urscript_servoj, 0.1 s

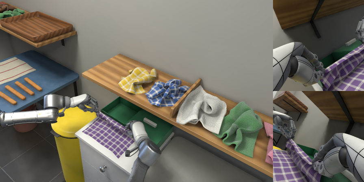R joints 52 33 -76 51 9 35 64, 776 -80 822, 22 62 -75, 49 60 64, 0, tips 18 49 133, 26 59 136, 7 55 134, -11 47 60. L joints 23 29 -35 87 5 -16 43, 746 153 824, 51 -38 -77, -76 22 -61, 0, tips 18 -49 132, 26 -57 135, 5 -55 134, -11 -46 61. Torso joints 725. Base. Camera 211 -571 1637, 62 51 -60, 67 -74 7
servoj([0.9010, 0.5837, -1.3211, 0.8838, 0.1559, 0.6163, 1.1178]) # right
rq_move(255) # right
set_thumb([0.018, 0.049, 0.133]) # right
set_index([0.026, 0.059, 0.136]) # right
set_middle([0.007, 0.055, 0.134]) # right
set_ring([-0.011, 0.047, 0.060]) # right
servoj([0.3966, 0.5071, -0.6108, 1.5213, 0.0956, -0.2794, 0.7435]) # left
rq_move(255) # left
set_thumb([0.018, -0.049, 0.132]) # left
set_index([0.026, -0.057, 0.135]) # left
set_middle([0.005, -0.055, 0.134]) # left
set_ring([-0.011, -0.046, 0.061]) # left
set_torso([0.725])
set_base([0.000, 0.000, 0.0000])

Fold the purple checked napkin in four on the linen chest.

servoj([0.9045, 0.5950, -1.3556, 0.8814, 0.1318, 0.6506, 1.1118]) # right
set_thumb([0.019, 0.064, 0.125]) # right
set_index([0.023, 0.047, 0.131]) # right
set_middle([0.006, 0.047, 0.130]) # right
set_ring([-0.011, 0.046, 0.061]) # right
servoj([0.3846, 0.5308, -0.6433, 1.5463, 0.0969, -0.2892, 0.7337]) # left
set_thumb([0.019, -0.064, 0.125]) # left
set_index([0.023, -0.048, 0.131]) # left
set_middle([0.006, -0.048, 0.130]) # left
set_base([0.000, 0.000, 0.0001])
